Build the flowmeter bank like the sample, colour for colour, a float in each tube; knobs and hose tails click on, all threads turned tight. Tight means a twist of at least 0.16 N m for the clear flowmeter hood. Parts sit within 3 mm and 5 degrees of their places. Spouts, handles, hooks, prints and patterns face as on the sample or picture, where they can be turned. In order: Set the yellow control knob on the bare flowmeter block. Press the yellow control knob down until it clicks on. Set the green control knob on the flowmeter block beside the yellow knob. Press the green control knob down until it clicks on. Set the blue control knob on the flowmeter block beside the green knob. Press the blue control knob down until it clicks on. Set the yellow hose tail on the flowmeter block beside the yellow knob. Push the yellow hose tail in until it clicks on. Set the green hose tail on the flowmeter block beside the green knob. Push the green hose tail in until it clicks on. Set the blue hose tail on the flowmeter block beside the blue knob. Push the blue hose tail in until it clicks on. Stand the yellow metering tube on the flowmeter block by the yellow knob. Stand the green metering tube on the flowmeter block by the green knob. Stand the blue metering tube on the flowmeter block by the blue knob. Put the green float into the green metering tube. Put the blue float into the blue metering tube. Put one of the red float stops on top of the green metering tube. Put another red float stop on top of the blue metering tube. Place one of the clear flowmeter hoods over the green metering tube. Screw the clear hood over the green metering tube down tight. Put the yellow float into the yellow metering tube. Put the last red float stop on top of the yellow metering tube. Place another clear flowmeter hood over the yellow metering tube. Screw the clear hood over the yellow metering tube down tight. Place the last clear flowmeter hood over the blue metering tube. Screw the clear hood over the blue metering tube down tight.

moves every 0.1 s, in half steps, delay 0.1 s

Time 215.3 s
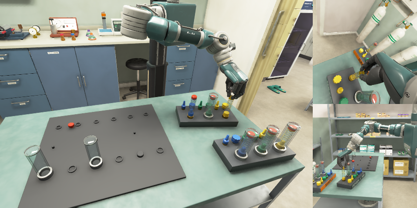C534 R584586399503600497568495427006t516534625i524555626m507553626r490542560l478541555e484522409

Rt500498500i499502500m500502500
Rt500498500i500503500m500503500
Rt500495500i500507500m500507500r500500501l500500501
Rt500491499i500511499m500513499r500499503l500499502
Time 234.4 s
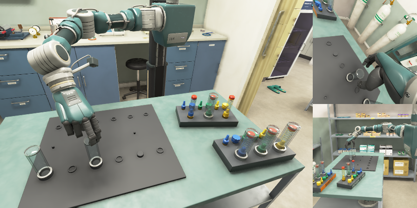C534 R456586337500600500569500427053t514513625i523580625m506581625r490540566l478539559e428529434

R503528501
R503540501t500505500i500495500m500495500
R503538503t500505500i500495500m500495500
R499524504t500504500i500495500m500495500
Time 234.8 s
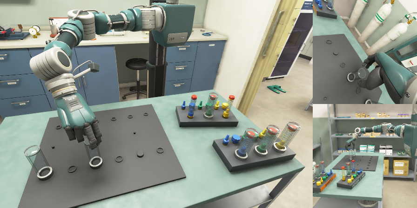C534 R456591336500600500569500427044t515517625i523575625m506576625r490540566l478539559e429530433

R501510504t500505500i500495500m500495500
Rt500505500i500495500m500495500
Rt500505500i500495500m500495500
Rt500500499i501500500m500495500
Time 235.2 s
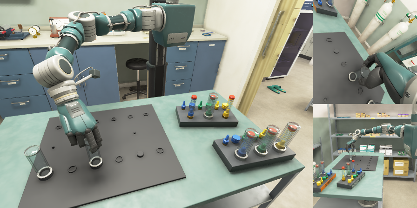C534 R456595336500600500569500427033t515522625i523570626m506570625r490540566l478539559e429531433

Rt500506498i500498499m500498499
Rt501515497i499494499m500496498r500501498l500501499
Rt502522495i499490498m500493497r500500497l501500497
Rt502523494i499488497m500490496r500500497l501501497
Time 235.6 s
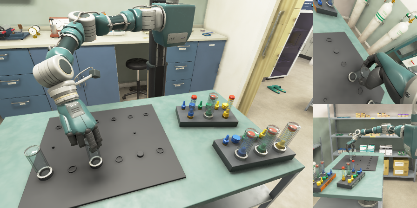C534 R456595336500600500569500427030t515524624i524569625m506568625r490540565l478539559e429531433

Rm500489496r500500497
R501496504i498487496r500500497l501501498
R501482504r500500497l500500498
R502468506i498488497r500500497l500500498
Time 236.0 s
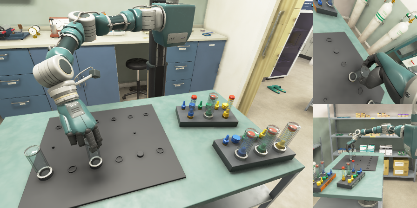C534 R456595336500600500569500427028t515525624i524568625m506568625r490540561l479540556e429531433

R512452511500496500500
R527444518500490500500r500501498l500501498
R554442528500480500500
R577446541500472500500
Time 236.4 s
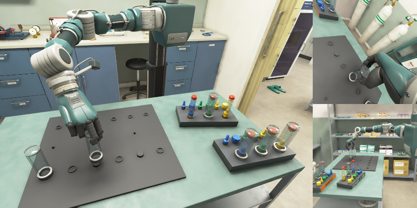C534 R458586338500600500571500430028t515525624i524568626m506567625r490540558l479540553e428529434

R593454549500464500500r500501499l500501499e504486499
R600458551500462500500e508486493
R600462551500462500500e514486487
R601464550500462500500r499501499l500500499
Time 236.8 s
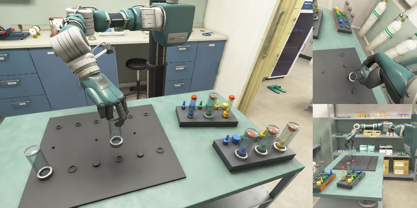C534 R476577346499600499585500448028t515525624i524568626m506567625r490542557l478542552e428526434

R600466553501462497500
R600466553502462499500
R600468553500462500500
R602468552500460500500
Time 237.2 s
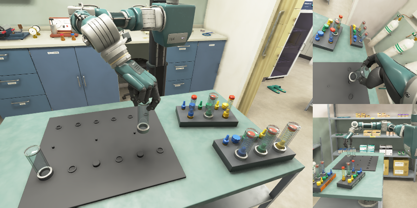C534 R497570356500600500596500473028t515525624i524568626m506567625r490542556l478542551e432524431

R600470553502460499500e541484471
R600470553502462499500e550478466
R600470553499462498500
R600470553499462498500
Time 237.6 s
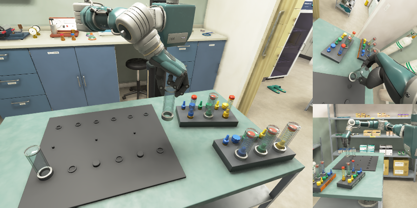C534 R518564366500600500600500501028t515525624i524568626m506567625r490542556l478542551e440521424

R600472553500462500500
R602472552500462500500e573484467
R602474552500460500500e578484469
R600474553500460500500e583486472
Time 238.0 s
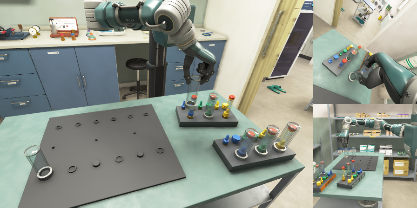C534 R539558376500600500596500529028t515525624i524568626m506567625r490542556l478542551e454518417

R600478553502462499500e590490474
R600480553500462500500e596492478
R600482553499462498500e600494483
R600486553499462498500e604494490
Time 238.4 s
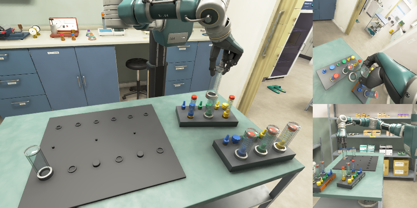C534 R560554387500600500584500555028t515525624i524568626m506567625r490542556l478542551e472515412

R595496550500464500500e606498496
R588506546500466500500e604502501
R567518536500474500500
R542526524500484500500
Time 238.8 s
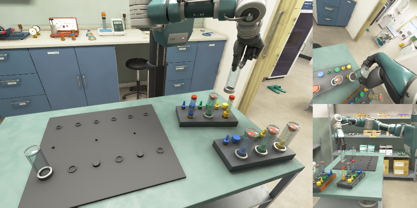C534 R580553396500600500566500575028t515525624i524568626m506567625r490542556l478542551e494514411

R519524513
R504516505499498498500
R501506504
R501502504
